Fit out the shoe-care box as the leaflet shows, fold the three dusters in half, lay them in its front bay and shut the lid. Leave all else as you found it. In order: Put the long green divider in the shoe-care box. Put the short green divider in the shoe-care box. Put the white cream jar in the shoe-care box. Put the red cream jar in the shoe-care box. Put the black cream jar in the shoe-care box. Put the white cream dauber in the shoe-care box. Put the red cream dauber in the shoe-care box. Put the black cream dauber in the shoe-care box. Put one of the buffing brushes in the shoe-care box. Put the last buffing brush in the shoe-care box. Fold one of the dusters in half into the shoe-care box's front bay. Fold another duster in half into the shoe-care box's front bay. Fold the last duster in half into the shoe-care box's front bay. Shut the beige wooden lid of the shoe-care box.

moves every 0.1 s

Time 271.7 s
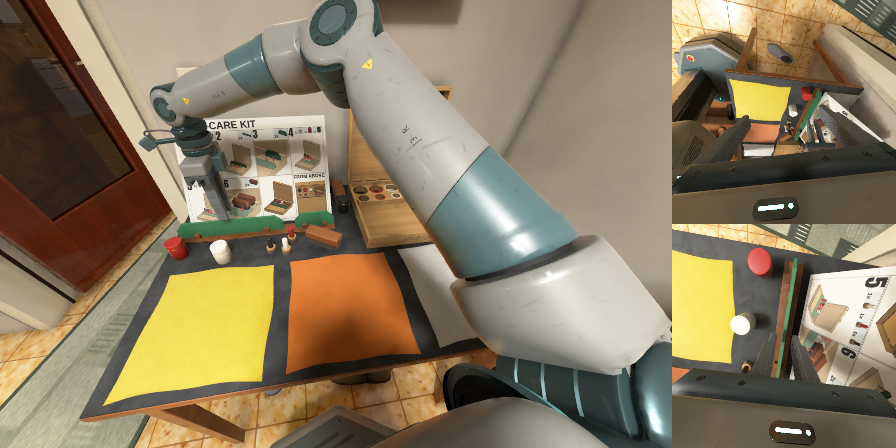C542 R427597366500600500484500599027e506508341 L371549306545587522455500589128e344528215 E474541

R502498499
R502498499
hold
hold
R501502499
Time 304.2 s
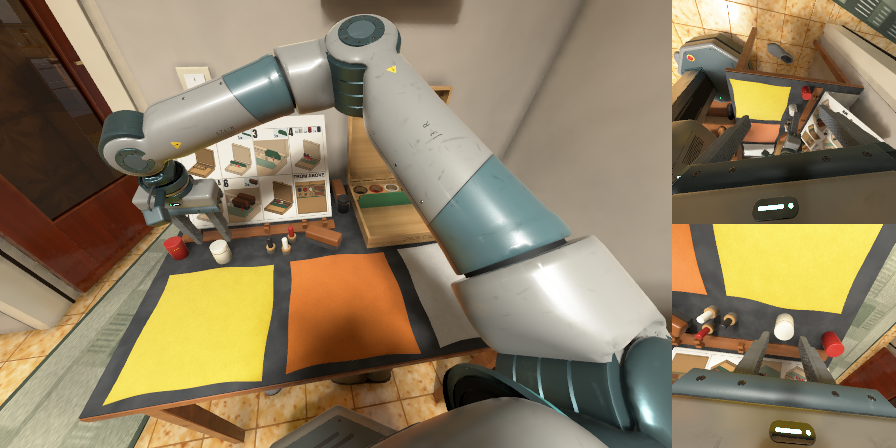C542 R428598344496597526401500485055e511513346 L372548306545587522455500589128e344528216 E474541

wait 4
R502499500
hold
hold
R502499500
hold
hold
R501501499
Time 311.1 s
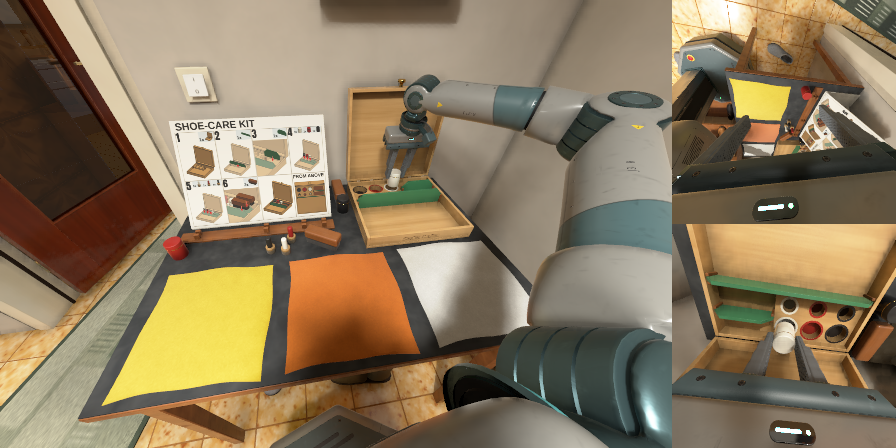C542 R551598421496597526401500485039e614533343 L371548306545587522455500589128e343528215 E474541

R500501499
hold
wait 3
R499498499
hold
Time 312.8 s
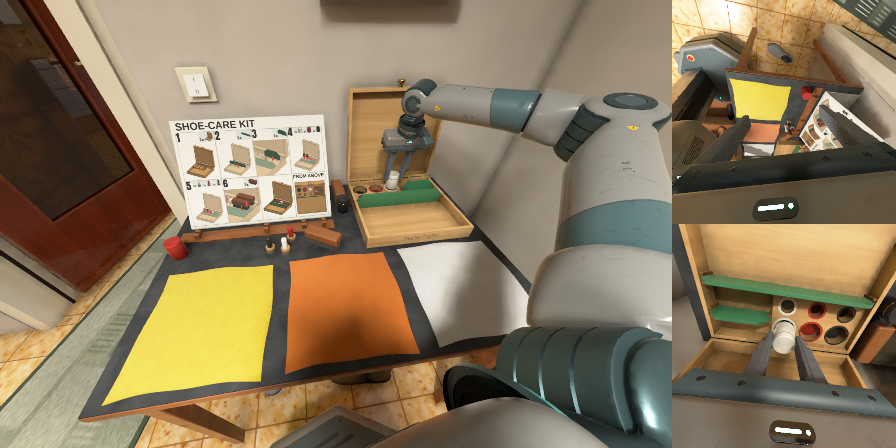C542 R550600421496597526401500485039e614534344 L371548306545587522455500589128e343528215 E474541

R500506499
R501505499
R501504499
hold
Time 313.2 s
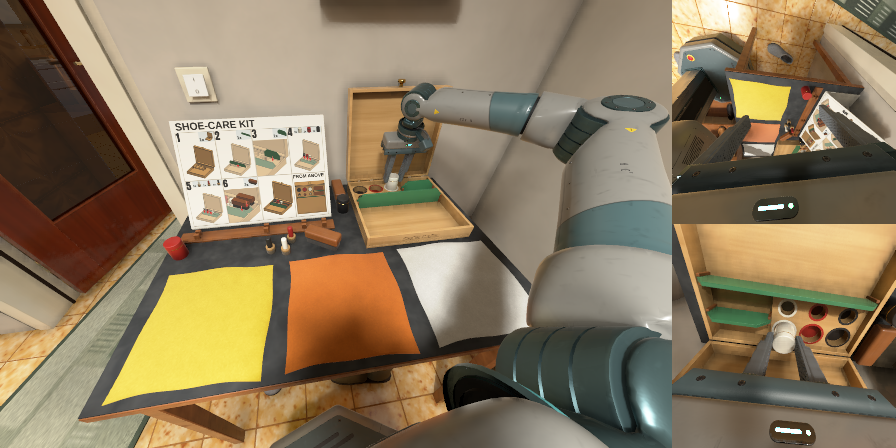C542 R550602421496596526401500485039e614535344 L371548306545587522455500589128e343528215 E474541

hold
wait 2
R500500499
R500501499
R500503499
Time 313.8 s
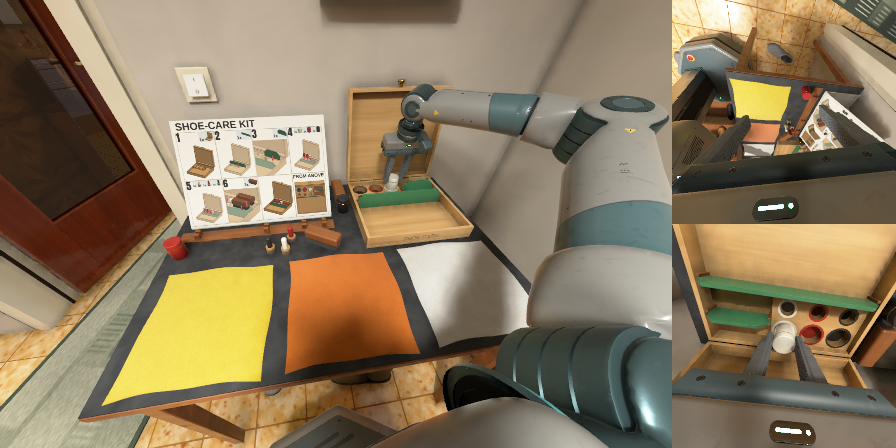C542 R550603421496597526401500485039e614535344 L371548306545587522455500589128e343528215 E474541

R500504499
R500505499
R500505499
R500504499
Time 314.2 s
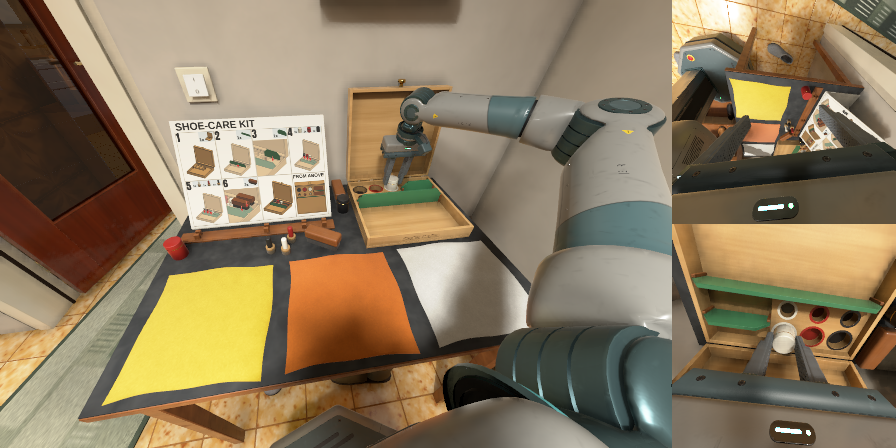C542 R550605421496597526401500485039e614536344 L371548306545587522455500589128e343528215 E474541

R500503499
hold
hold
hold
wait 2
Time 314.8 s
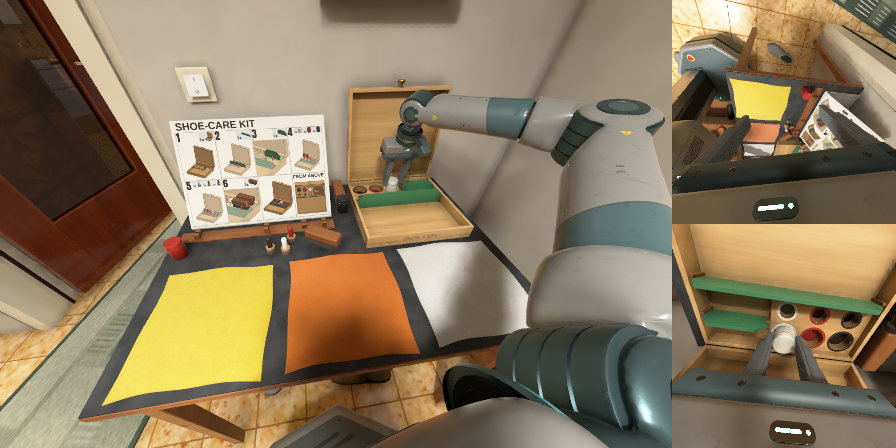C542 R550605421496596526401500485039e614536344 L371548306545587522455500589128e343528215 E474541

R500499499500500500510
R500499499500500500509
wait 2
R501498499
R501494499
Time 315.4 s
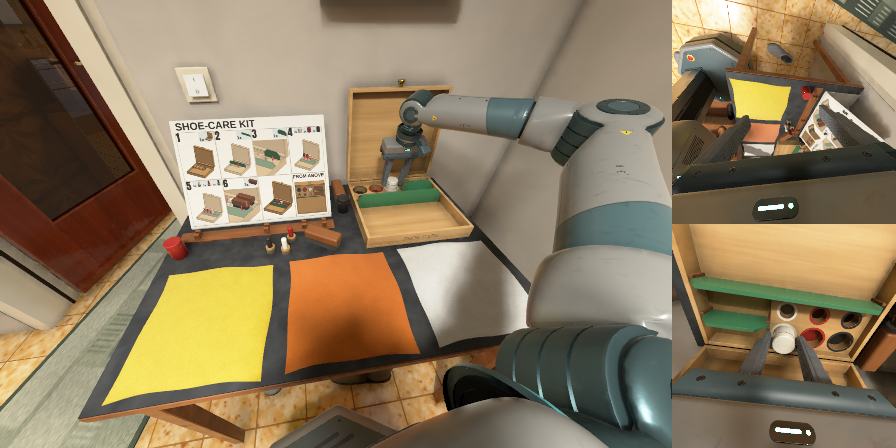C542 R550606421496596526401500485048e614536344 L371548306545587522455500589128e343528215 E474541

R501489499e498494500
R500481498e498490499
R500475497
R500476497
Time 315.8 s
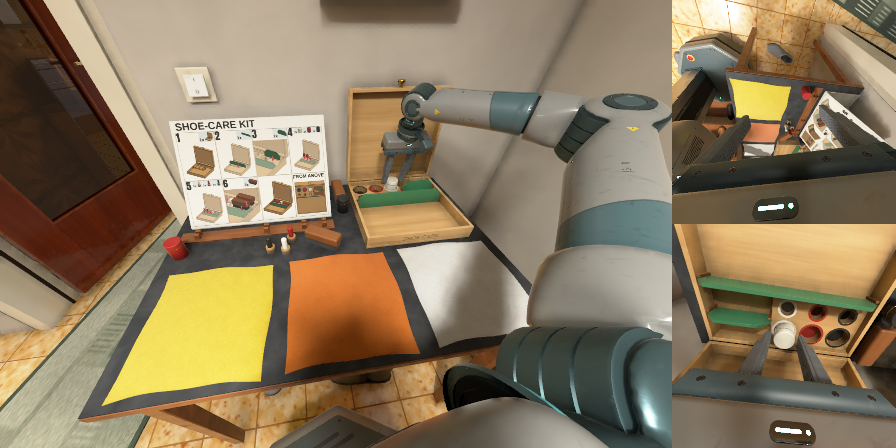C542 R550601420496596526401500485048e614534343 L371548306545587522455500589128e343528215 E474541

R501480498
R501488498
hold
R500497499
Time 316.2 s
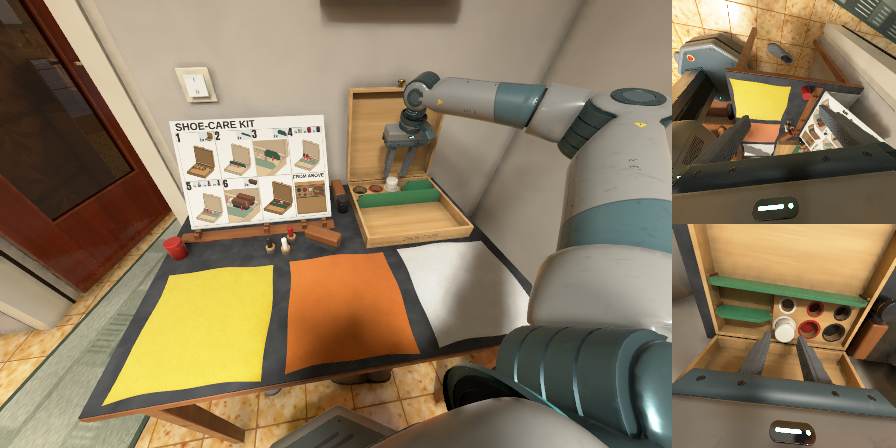C542 R550596420496596526401500485048e614532343 L371548306545587522455500589128e343528215 E474541

hold
hold
R497496495
R494493489500500500505
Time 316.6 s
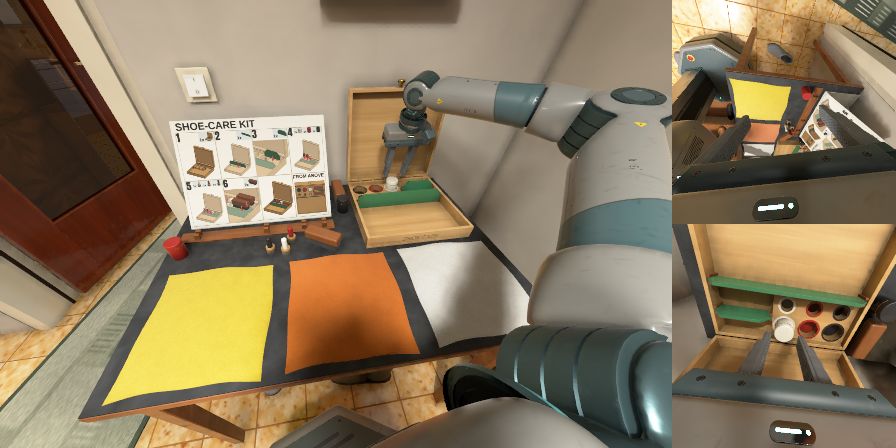C542 R550595419496596526401500485048e614532343 L371548306545587522455500589128e343528215 E474541

R486486479
R479481470500500500504
R470480466
R464482465e488486504
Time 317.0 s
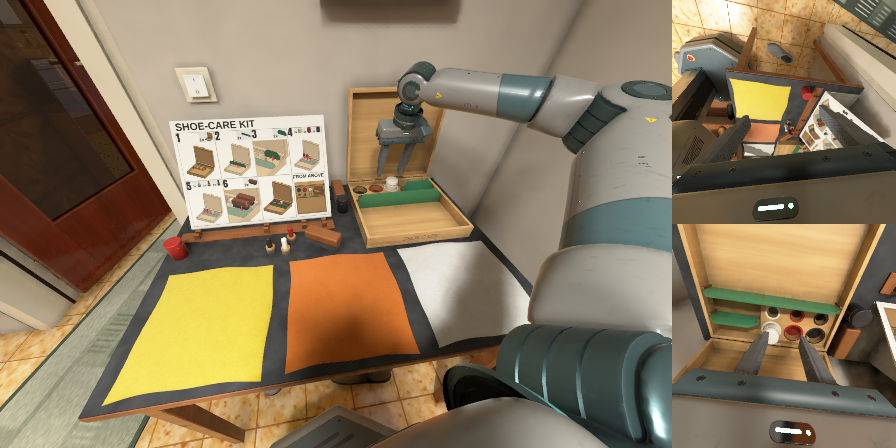C542 R542590410496596527401500486056e614530342 L371548306545587522455500589128e343528215 E474541

R456488469e479484509
R451493472e473483512
R447497475e467484515
R446498476e464486516
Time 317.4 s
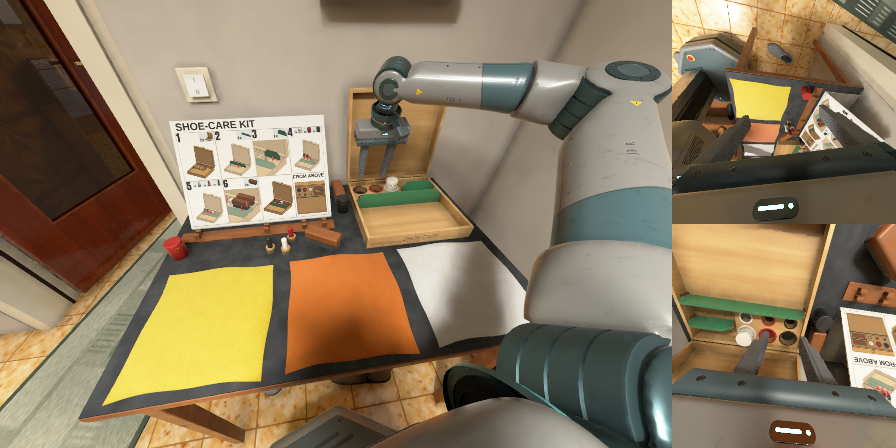C542 R526588401497596526401501486056e607524346 L371548306545587522455500589128e343528215 E474541

R446499476e461487516
R446498476e459487515
R446498476e457487514
R446498476e455487513
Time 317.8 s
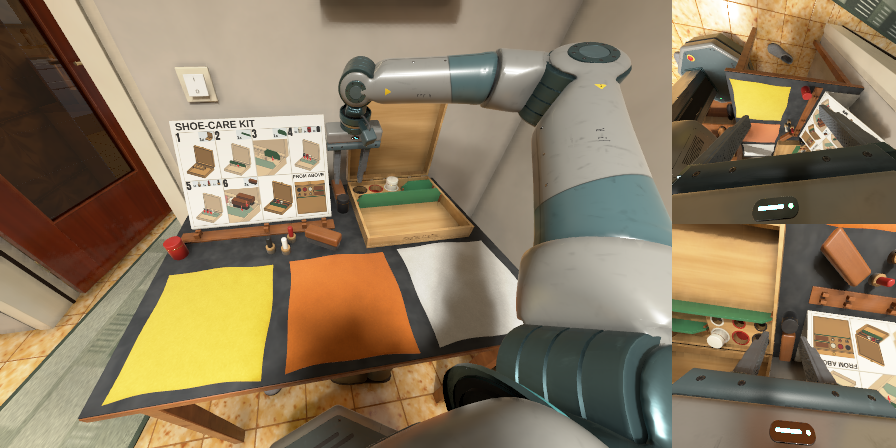C542 R508587393497596526401501486056e593519350 L371548306545587522455500589128e343528215 E474541

R446499477e454488512
R446499477e452489511
R446499477e451491510
R446499476e449491508
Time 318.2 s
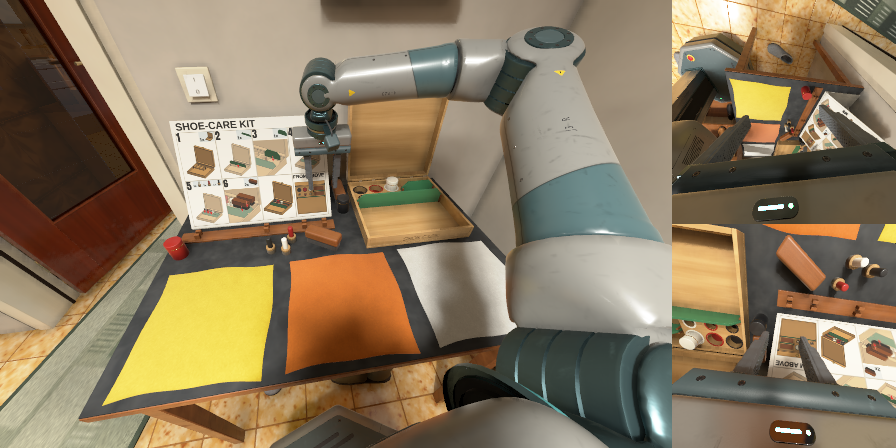C542 R489587386497597526401501486056e578515354 L372548306545587522455500589128e343528215 E474541

R446498476e448492506
R446498476e448493504
R446499477e447494502
R446499477e446495500
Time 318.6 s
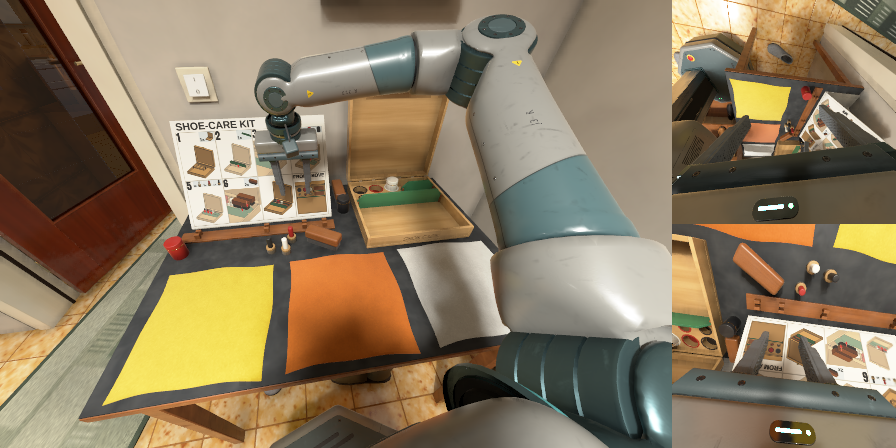C542 R471587378497597526401501486056e560512355 L372548306545587522455500589128e343528215 E474541

R446499477e446496498
R446498477e446497496
R447498476e446498494
R447499476e446500492
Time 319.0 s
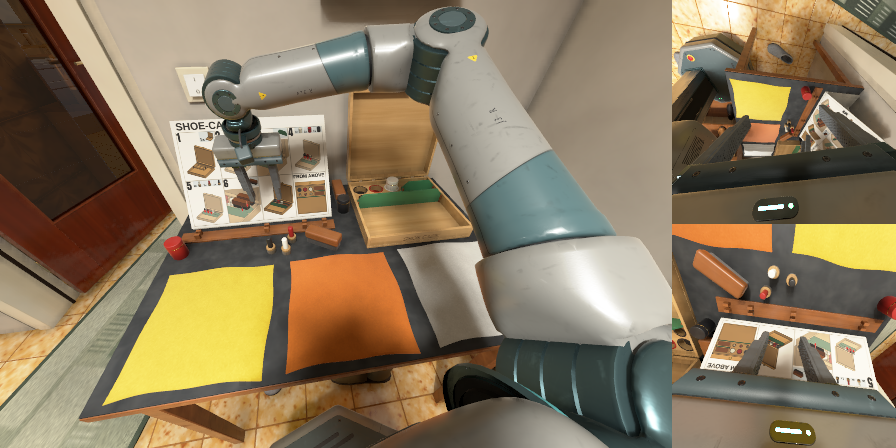C542 R453587370497597526401501486056e542510354 L372548306545587522455500589128e343528215 E474541

R447499476e446501490
R446499477e445503488
R446498477e446504486
R447499477e446505483
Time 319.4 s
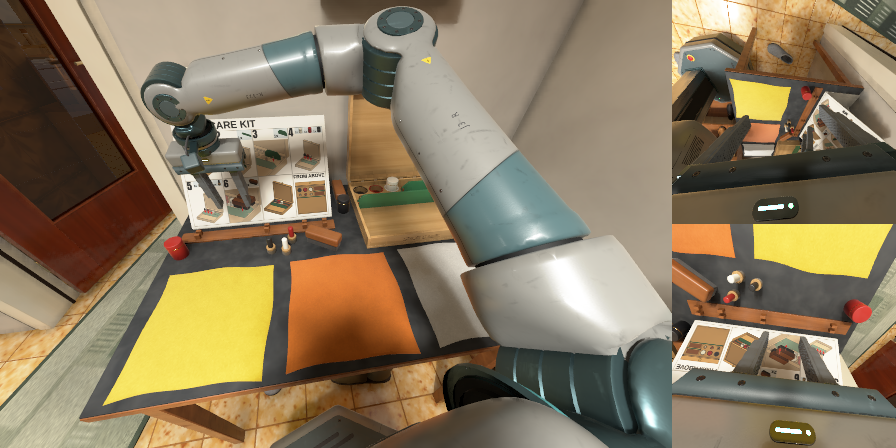C542 R435587363497597526401501486056e524510350 L372548306545587522455500589128e344528215 E474541

R447499477
R447500477
R447503476
R448507476
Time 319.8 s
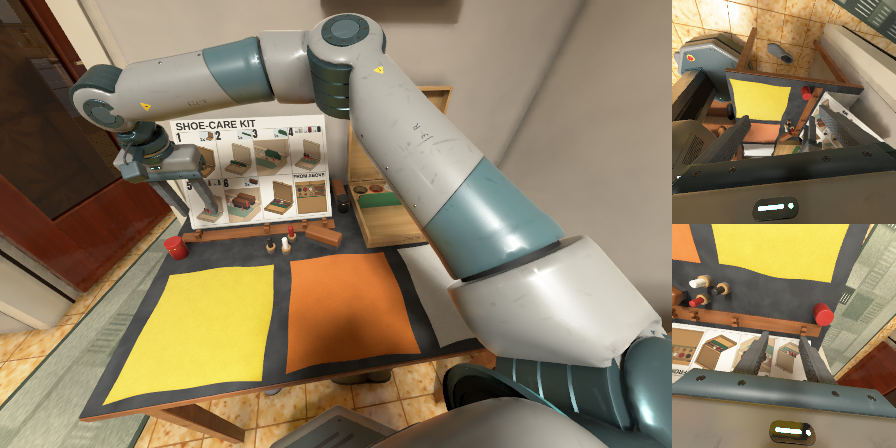C542 R417587355497597526401501486056e506512343 L372548306545587522455500589128e344528216 E474541

R450512476
R453516477
R462523481
R473528487
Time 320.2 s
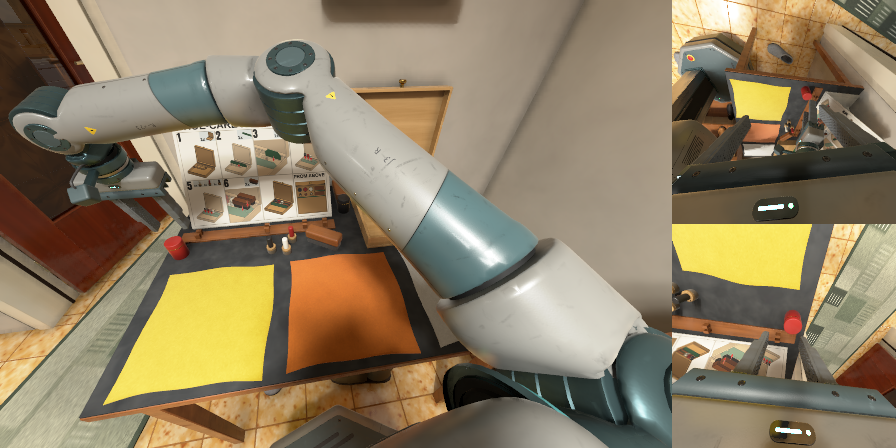C542 R402594348497597526401501486056e490519335 L372548306545587522455500589128e344528216 E474541

R485528493
R494523497
R499516498
R501512499
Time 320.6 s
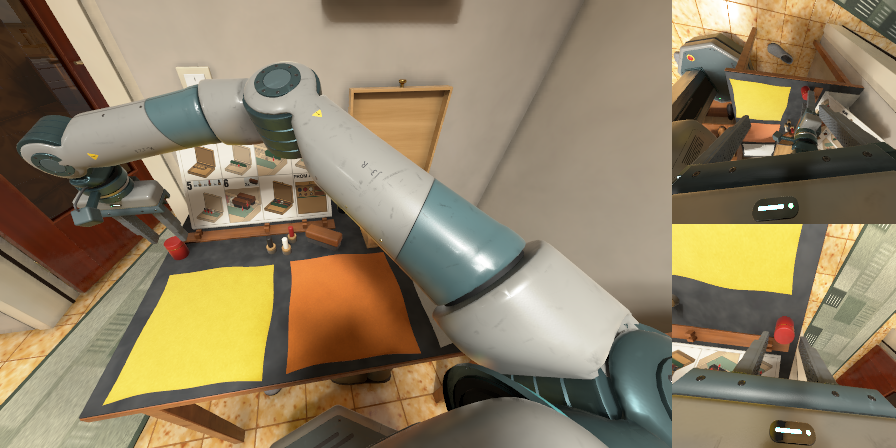C542 R399601346497597526401500485056e486524334 L372548306545587522455500589128e344528216 E474541

R501512499
R501515500
R501515499
R501511499
